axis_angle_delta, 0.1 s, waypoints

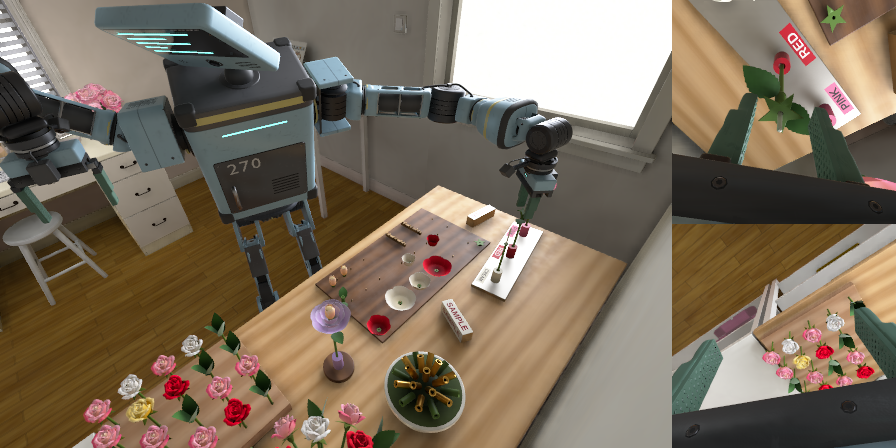R 320 -383 432, 0 0 -100, 0 100 0, 110. L 495 611 189, 0 0 -100, -91 42 0, 44. Base. Camera 1011 -84 780, -74 23 -63, 37 93 -9

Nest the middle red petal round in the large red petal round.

right position: 0.0 0.0 -0.1; rotation: -0.09 -0.99 -0.12 0.1
left position: -0.4 -0.9 2.0; rotation: 0.23 -0.74 -0.63 0.6
base: 0.0 0.0 0.0
